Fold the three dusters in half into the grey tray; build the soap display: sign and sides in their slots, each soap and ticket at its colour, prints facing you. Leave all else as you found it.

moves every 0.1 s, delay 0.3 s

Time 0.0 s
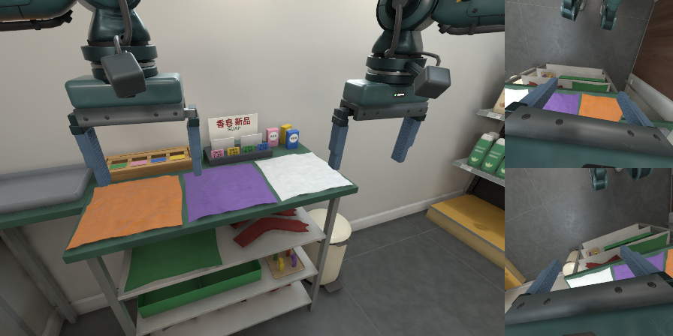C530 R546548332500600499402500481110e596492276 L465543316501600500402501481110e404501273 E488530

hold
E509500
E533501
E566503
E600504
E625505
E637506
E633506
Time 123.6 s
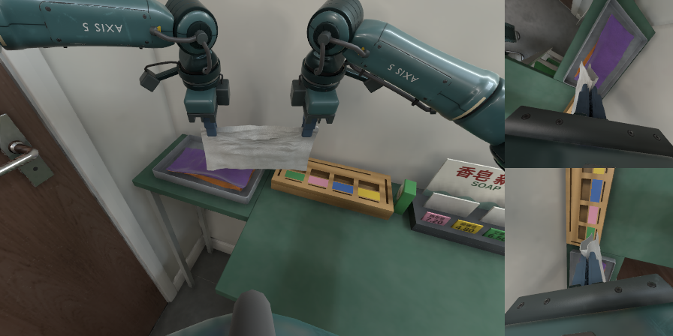C542 R528571353501597524497524403002e587541301 L478570355501597524503476597003e416508300 E500542

E502500
E515500
E530500
E536500
hold
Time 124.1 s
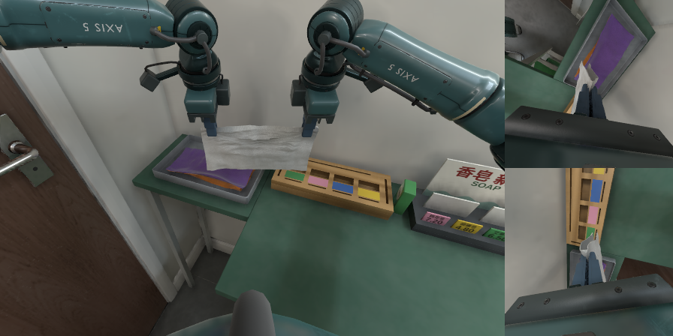C542 R528571353501597524497524403002e587541301 L479570355501597524503476597003e416508300 E500542

hold
hold
hold
hold
hold
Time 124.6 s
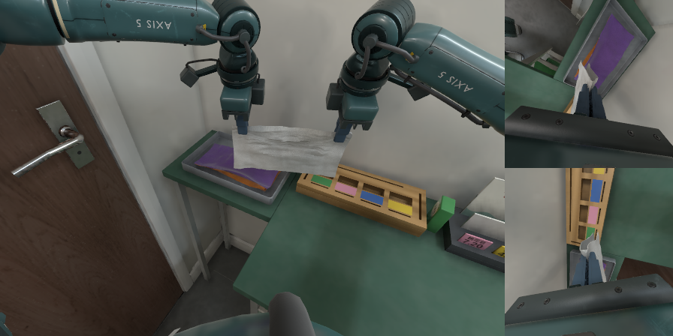C542 R545571348504597524484524404002e596541288 L496570356504597524516476596003e426508310 E508542

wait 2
R494503507501502499500 L496503511501502500500
R489505515502504499500 L491506521502504499500
R486507518503504499500 L488508527503505499500
R486507518503504499500 L489507527503506499500
R487506517503505499500 L490506526503506499500
R487506517503505499500 L490506526503505499500
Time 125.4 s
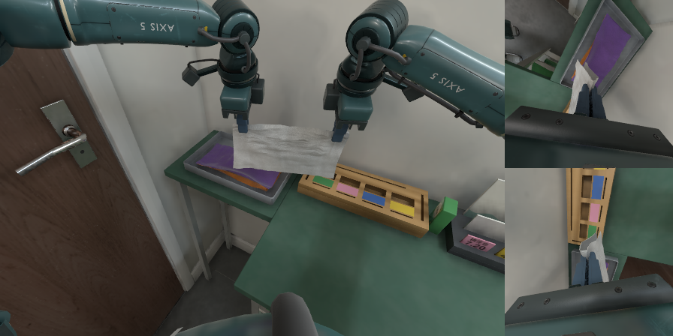C542 R543572351506597525481525405002e594541290 L495571361506597525519475595003e426510311 E508542

R486506518504505499500 L489506526503505499500
R487506518504504498500 L490506525503505499500
R487506517503504498500 L490507525503506499500
R487507517503505499500 L490507526503506500500
R487507517503505499500 L489507526503505500500
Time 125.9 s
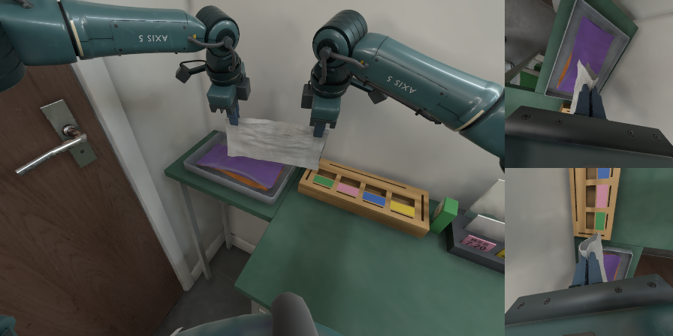C542 R536576360510595529473531409002e584542295 L489575375510595529528469591003e425516313 E508542

R487506517503504499500 L490506526504505499500
R486506517503504499500 L490506526504505499500
R486506517503505499500 L490506526503506499500
R487506518503505499500 L491507525503506499500
R487506518503505499500 L490506526503505499500
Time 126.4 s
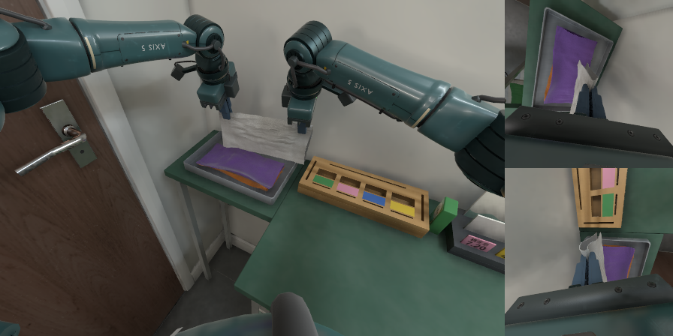C542 R529579369515593532467536413002e572541299 L484578389515593533536464586003e426522315 E508542

R487506517504505499500 L490506526503505499500
R488505516504504499500 L491506524503505499500
R493503510502502499500 L494504515
R497501504 L498501505501501500500
hold
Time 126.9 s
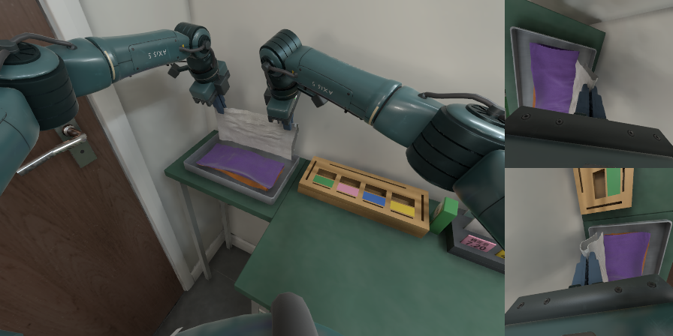C542 R522583379520591535460541418002e557541301 L479582403520591535544459580003e432530318 E508542

hold
hold
hold
hold
L499500500
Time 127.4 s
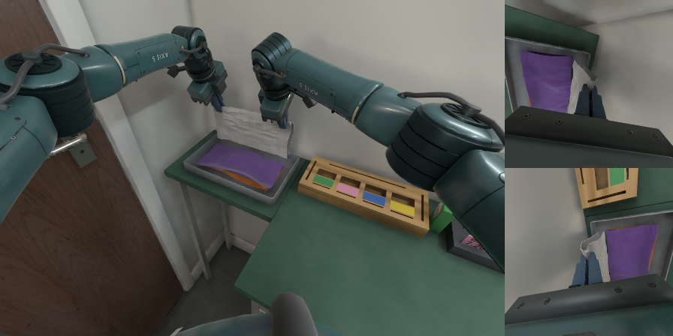C542 R520584382521591536459542419002e552541301 L478583407522591536546458578003e435532318 E508542

hold
hold
hold
hold
hold
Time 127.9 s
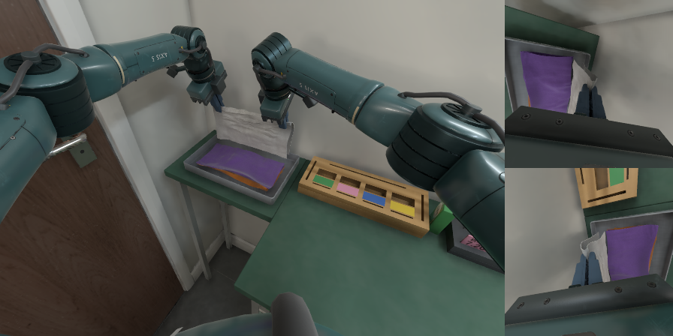C542 R520584382521591536459542419002e552541301 L478583407522591536546458578003e434532318 E508542

hold
hold
hold
hold
hold
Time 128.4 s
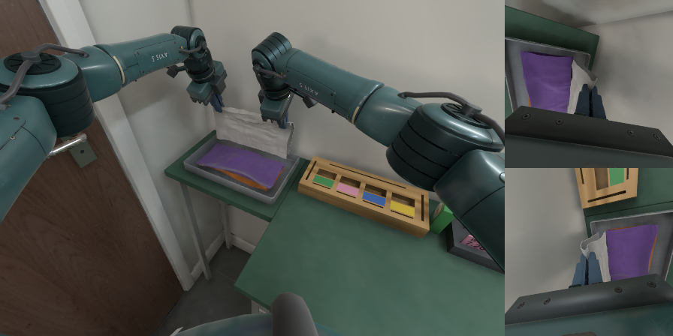C542 R520584382521591536459542419002e552541301 L478583407522591536546458578003e434532318 E508542

hold
R501504501500501500500 L501504502
R502509503 L502509504500501501500
R503512504 L503512504
R502512503 L503511503
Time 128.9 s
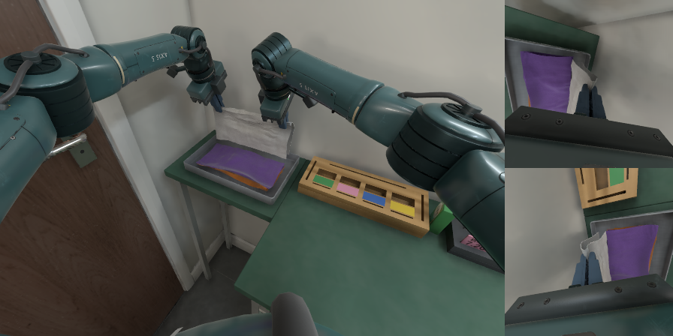C542 R521584382522591536458542419002e552541301 L478583407522591536546458578003e435532319 E508542

R500510499 L500510500
R497508496 L498508497
R497507495 L497507494
R496507494 L496507494
R496507493 L496507493
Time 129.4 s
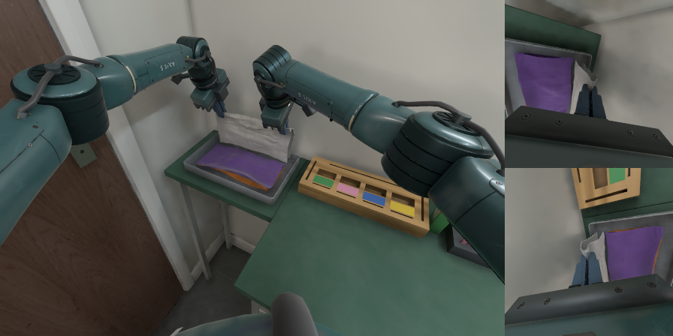C542 R521590382522591536458542420002e552544301 L478589408521591536547458578003e437535319 E508542

R496507491 L495507492
R496507491 L495507491
R495508491 L495507491
R495508491 L495507491
R495507491 L495507491
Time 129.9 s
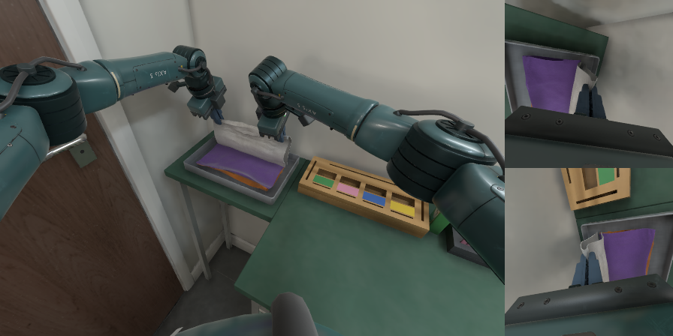C542 R519594378522591536458542420002e555546301 L476593404521591536547458578003e429535318 E508542

R495507491 L495508490
R494509491 L494509490
R494510490 L494510490
R494510490 L494510490
R494509490 L494510490
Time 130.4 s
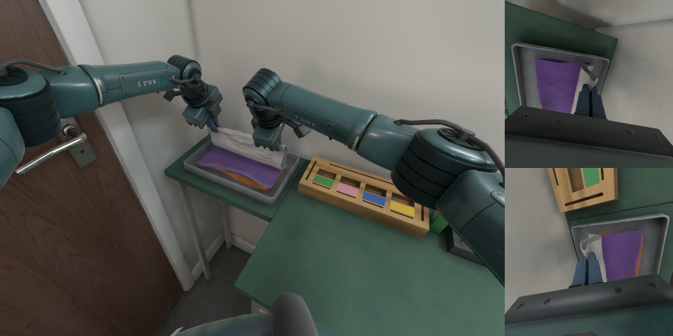C542 R516597374522591536458542420002e556549300 L473596399521591536547458578003e423535317 E508542

R494509490 L495509489
R495510491 L495509490
R495510491 L495509491e491498496
R495509492e500514497 L495510491e492498497
R495509492e499519496 L496509491
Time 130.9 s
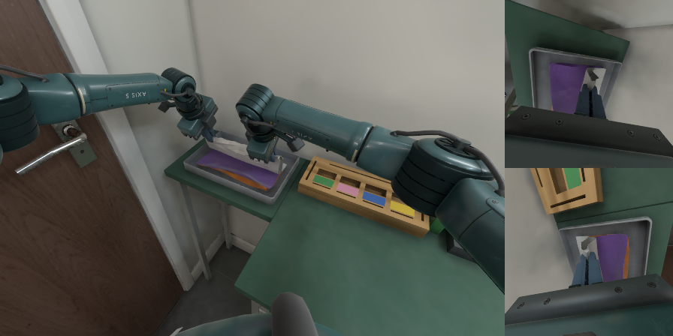C542 R512603368522591536458542420002e558553300 L470602393521591537546458578003e415535314 E508542

R495509491e498519496 L495509492
R495509491e498517496 L495509492
R495509491e497517495 L495509491
R495510491e497516495 L495510491
R495511491e497516495 L495511491
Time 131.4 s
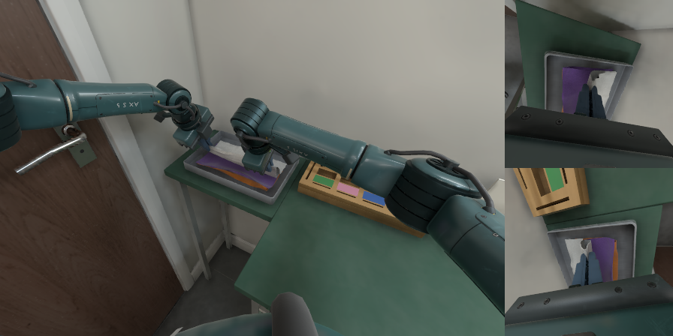C542 R510607364522591536458542420002e557559298 L467606389521591536546458578003e411535313 E508542

R495510492e497514495 L495510491
R497506495e498510496 L497506494
L499502498500501500500
R500501500
hold
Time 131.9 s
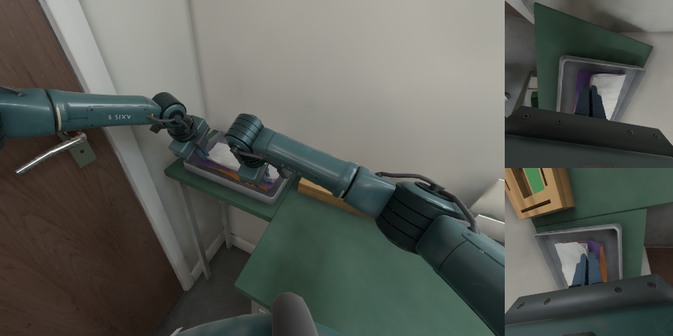C542 R507612359522591536458542420002e556568296 L465611385521591536546458578003e407536311 E508542

hold
hold
R500499500500500500510 L500499501500500500510
R500498500500500500515 L500498501500499500515
hold
R499499500500500500515 L500499500500500499514
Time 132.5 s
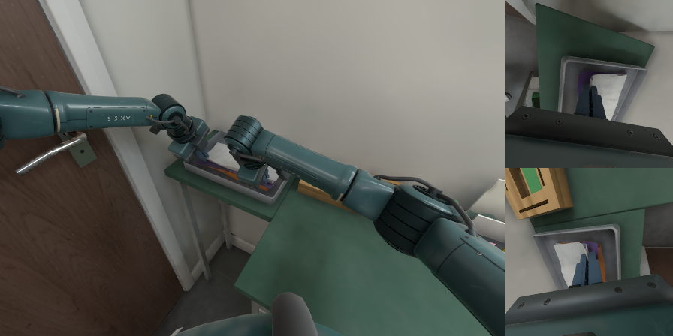C542 R507613359522591536458542420002e556569295 L465612385521591536547458578003e407537311 E508542

R499499500 L500499500
R500498500 L500498500
R500498500501499500500
hold
R500500500500500500500
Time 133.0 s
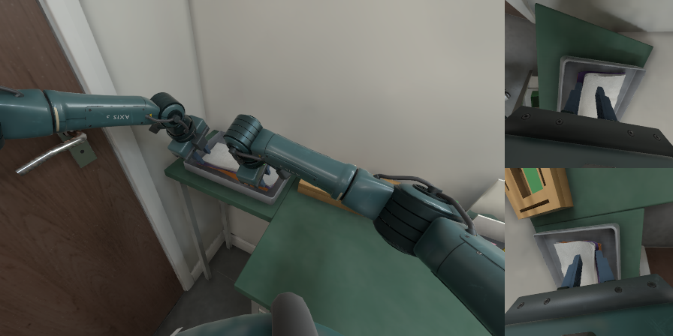C542 R507612359522591536458542420026e555568296 L465611385522591536546458578027e407536311 E508542

R500499500 L500499500
R500494500 L500493499
R499488499500500500503 L499488499501500500503
R499485499 L499485499
R500484500 L500484500499500500500
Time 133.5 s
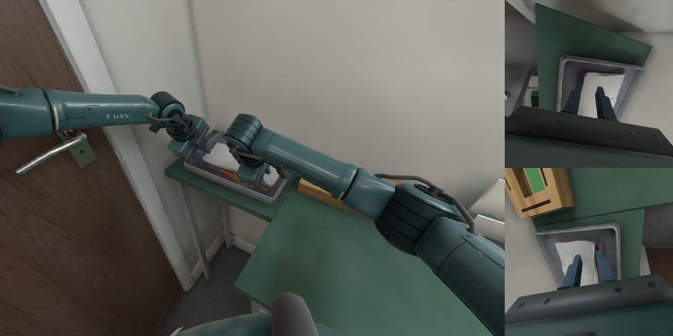C542 R507611359522591537458542420026e556568296 L465610385522591536546458578027e406536311 E508542

R503477503498500502500 L503476503497500501500
R506468506495500503500 L506468507496500503500
R508463508494500503500 L508462509495500504500
R507463508494500503503 L508463509494499503503
R507463508494500503500 L508463509494499503500
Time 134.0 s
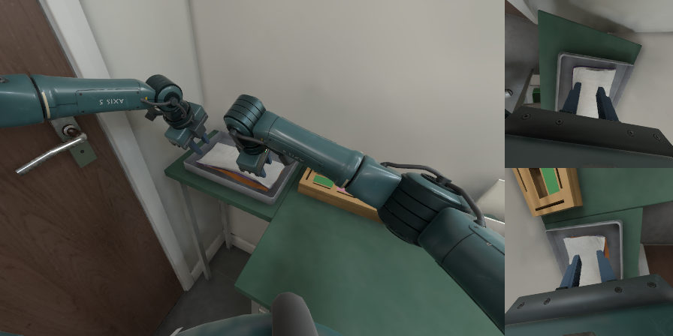C542 R508601360520592535458540419029e556565297 L465600385521591535547460579030e406533310 E508542

R508463508494500503500 L508463508494500503500
R508463508495500503500 L508463509494500503500
R507466508495500503500 L507466508495500503500
R504478505 L504478505497500502500
L501492502
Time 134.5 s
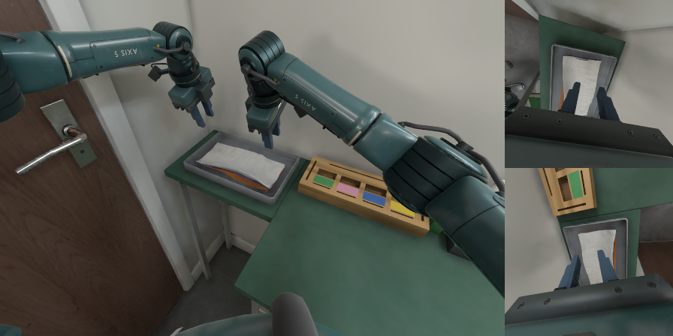C542 R512579365514596524456527415032e554549300 L470578390514596524549472583033e421524315 E508542

hold
hold
hold
hold
R513501492499499500500 L500500495499496500500
R525502483499497500500 L500499489498492500500
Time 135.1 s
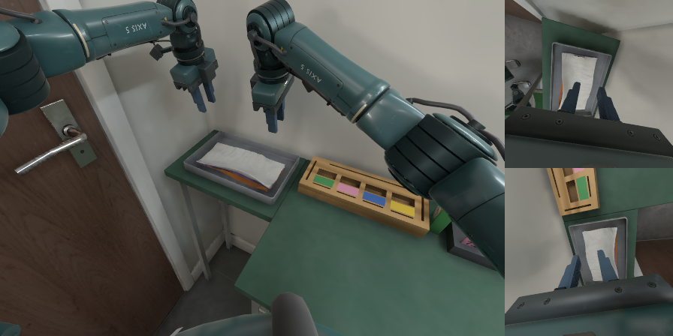C542 R513574366512597521455525414032e553544301 L471572392513597521549476584033e426522315 E508542

R532502478499497500500 L500498486498491500500
R531502478499497499500e539511494 L500498486498491499497
R530502479499496499500e540502493 L499499487498491499500
R531502479498496499500e543494490 L500498487497491500500
R531502479498496500500e543490488 L501498486497491500500
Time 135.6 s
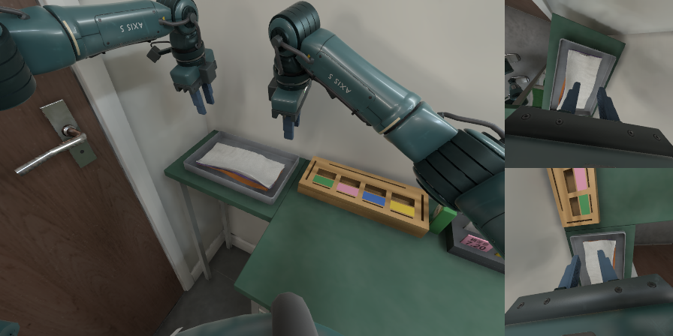C542 R525574358512597521459524412032e568550299 L471572386511597520539478590029e422520314 E508542

R531502479499496500500e542489485 L501499486498491499500e494492496
R531502479499497500500e539487484 L499499487498491499500
R531501479498497499500e538484481 L499498487498491499497
R531501479498496499500e535482480 L500498487497491500500
R530502479499496500500e534488477 L500498487497491500500
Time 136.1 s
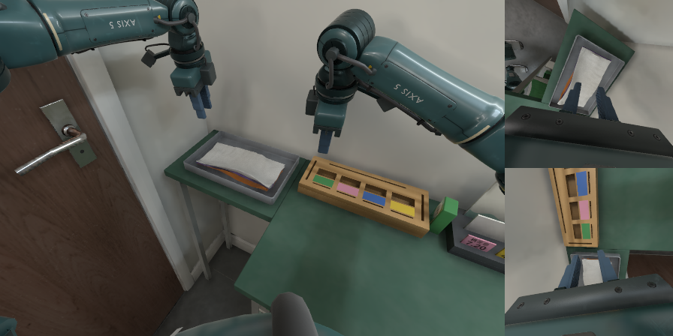C542 R540575347511597521466523409032e587547293 L471571380509598517524481595030e419517312 E508542

R530503479499497500500 L501499486497491500500
R531502479498496499500 L500498486498491499500
R531502479498496499500 L500499487498491499500
R530501479499496500500 L500498487497491499497
R530502479499497500500 L501498487497491500500
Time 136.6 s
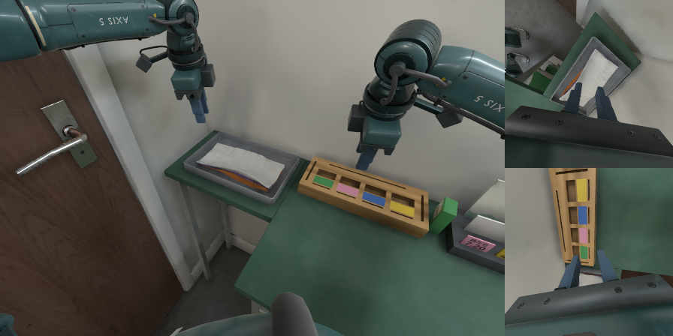C542 R556577336511597519472522407032e605541281 L471571373506599514508486599027e416515311 E508542

R531502479499497499500 L500498487498491500500
R531502479498496499500 L500499486498491500500
R528501480 L500499487498491499500
R518501488499498500500 L500499492
L500499498499498500500
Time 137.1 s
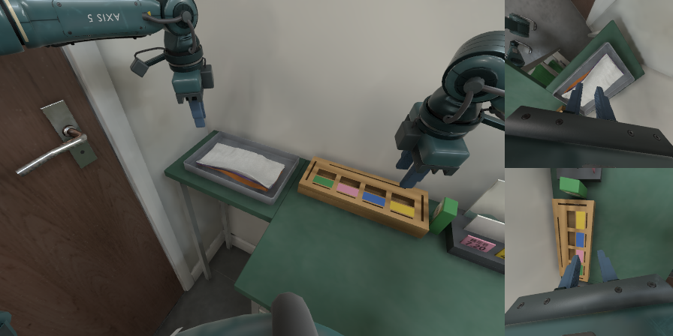C542 R572578324511598519479521404032e618543267 L470570366505599511491490599024e413513309 E508542

L500500500
hold
hold
B499496495
R500500500 B498490487
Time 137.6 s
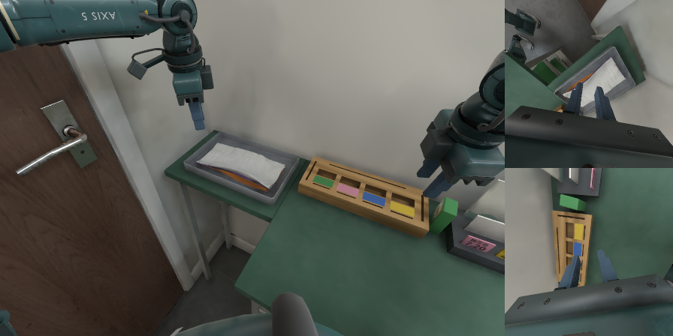C542 R578578320510598518481519404032e623543258 L471569363505599509484492598024e412512308 E508542

B496484477
B494478469
B492473462
B491469457
B490466453
B490465451
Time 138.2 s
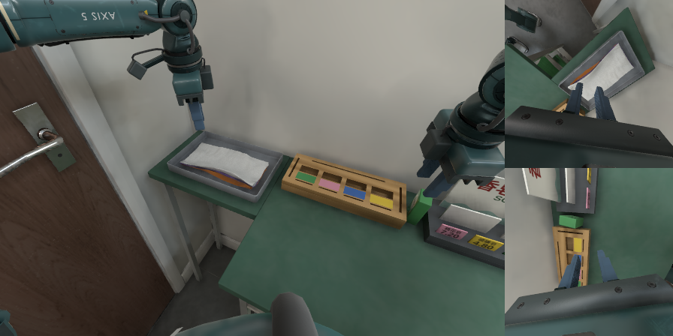C542 R578578319511598517481519404032e623543258 L471569363505599509484492598024e412512308 E508542

B490466452
B491468455
B492471459
B493476465
B495481473
